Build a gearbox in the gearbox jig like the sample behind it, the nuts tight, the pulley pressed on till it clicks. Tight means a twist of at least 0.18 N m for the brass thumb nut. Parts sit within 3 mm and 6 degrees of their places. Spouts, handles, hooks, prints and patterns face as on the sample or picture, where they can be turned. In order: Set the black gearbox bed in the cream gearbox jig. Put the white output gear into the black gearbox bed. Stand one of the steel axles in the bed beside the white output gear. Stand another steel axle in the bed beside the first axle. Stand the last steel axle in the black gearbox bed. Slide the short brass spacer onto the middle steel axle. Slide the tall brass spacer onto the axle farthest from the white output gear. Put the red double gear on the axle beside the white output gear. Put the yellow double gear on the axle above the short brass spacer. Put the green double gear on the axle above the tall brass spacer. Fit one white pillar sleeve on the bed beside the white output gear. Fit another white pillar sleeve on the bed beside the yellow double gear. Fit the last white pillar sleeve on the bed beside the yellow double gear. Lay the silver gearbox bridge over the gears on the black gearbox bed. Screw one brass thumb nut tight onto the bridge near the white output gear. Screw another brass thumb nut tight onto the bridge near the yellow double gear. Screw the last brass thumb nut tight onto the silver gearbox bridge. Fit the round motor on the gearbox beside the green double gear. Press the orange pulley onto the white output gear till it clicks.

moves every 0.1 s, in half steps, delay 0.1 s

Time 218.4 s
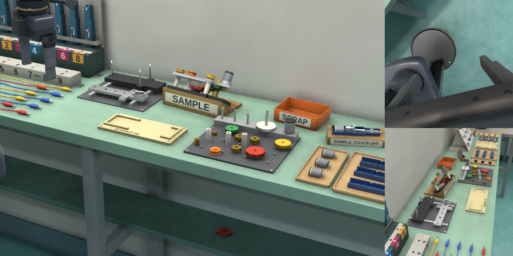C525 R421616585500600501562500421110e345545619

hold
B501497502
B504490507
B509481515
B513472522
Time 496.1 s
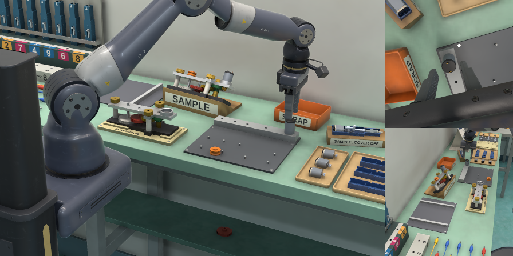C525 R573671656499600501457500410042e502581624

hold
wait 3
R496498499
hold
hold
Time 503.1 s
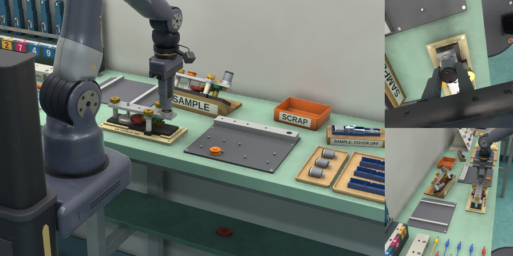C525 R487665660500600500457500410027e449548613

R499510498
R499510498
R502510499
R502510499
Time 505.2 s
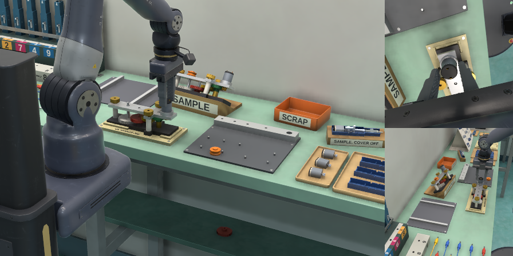C525 R487664660500600500457500410036e449548612

R561498448
R569530440500500500507
R573548434
R573552434
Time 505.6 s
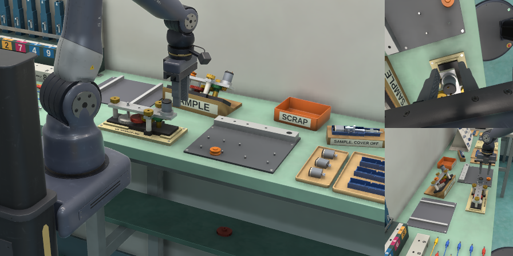C525 R499663650500600501457501410038e452548610

R572554437
R567556440
R555552450
R541544462
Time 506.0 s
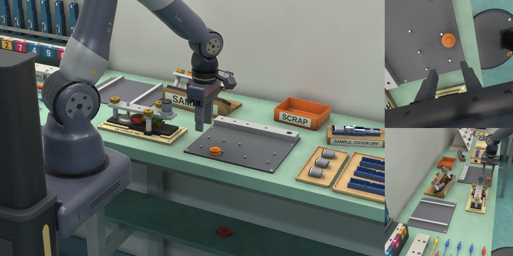C525 R515675637500600501457501410043e466552611

R523530479
R512520491
R503508497
R499502498
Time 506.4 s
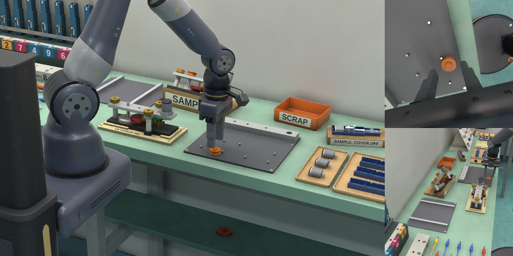C525 R521682632500600501457501410043e475556612

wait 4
R498500501
hold
hold
hold
R500506500
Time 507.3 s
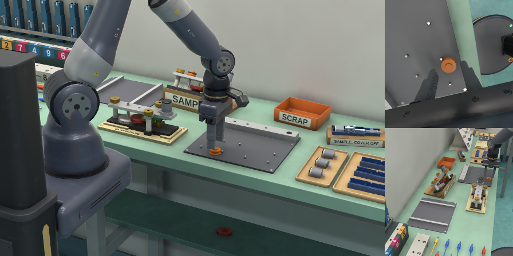C525 R521683632500600500457501410043e475556612

R500514500
R500526500
R500532500
R498522501
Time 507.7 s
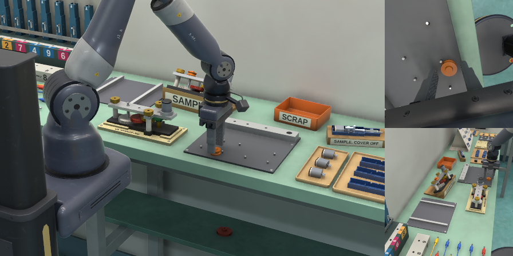C525 R521687632500600500457500410043e477557613

R498510499
R499502498
hold
hold
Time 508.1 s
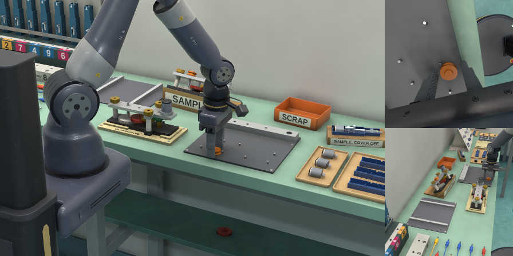C525 R521689632500600500457501410043e480559614

R498498501500500500460
R498498501500500500460
R500500500500500500460
R499500498500500500467
hold
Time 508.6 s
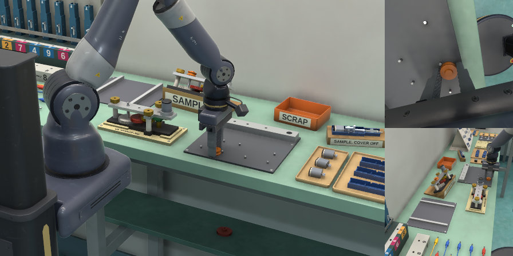C525 R521689632500600500457500410028e480559614

hold
R500500500
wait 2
R498480501
R495456504
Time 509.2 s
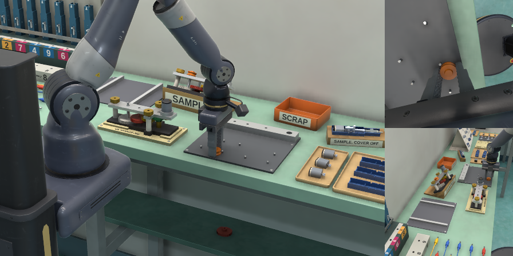C525 R521689632500600500457500410027e480559614

R482432511
R468418521
R453418532
R442432539
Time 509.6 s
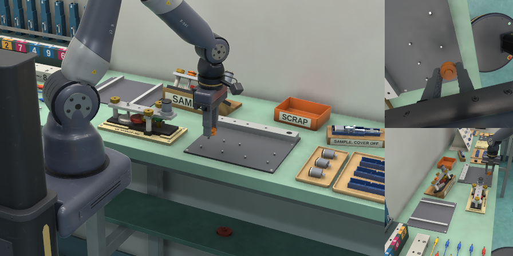C525 R516673635501600500457501410027e468552611

R432444547
R427456551
R425468553
R422474556501502502500
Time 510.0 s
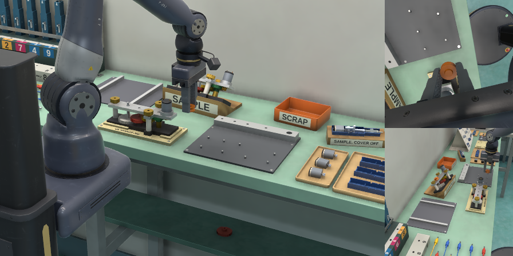C525 R501662645501600500457500410027e452547608

R420482557
R418490557
R420498557
R420504557
